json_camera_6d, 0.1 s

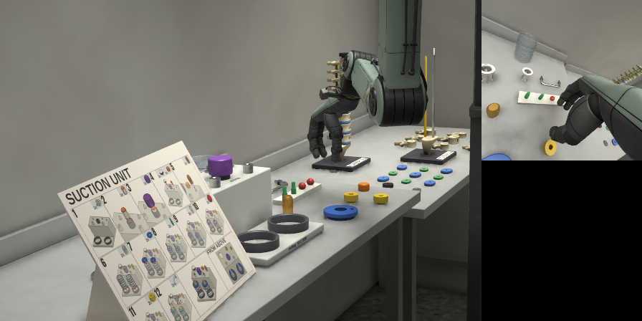R 223 -18 2065, 4 98 21, -45 -17 88, 51, tips 20 21 149, 31 91 150, 8 91 149, -13 49 79. Base. Camera 568, -4 -98 -22
{"arm": {"position": [0.223, -0.018, 2.065], "rotation": [-0.895, 0.126, -0.429, -0.445, -0.171, 0.879], "gripper": 0.051, "thumb": [0.020, 0.021, 0.149], "index": [0.031, 0.091, 0.150], "middle": [0.008, 0.091, 0.149], "ring": [-0.013, 0.049, 0.079]}, "base": [0.000, 0.000, 0.000]}

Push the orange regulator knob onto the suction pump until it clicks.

{"arm": {"position": [0.261, -0.010, 2.101], "rotation": [-0.895, 0.133, -0.425, -0.443, -0.174, 0.879], "gripper": 0.051, "thumb": [0.020, 0.021, 0.149], "index": [0.031, 0.091, 0.150], "middle": [0.008, 0.091, 0.149], "ring": [-0.013, 0.049, 0.079]}, "base": [0.000, 0.000, 0.000]}
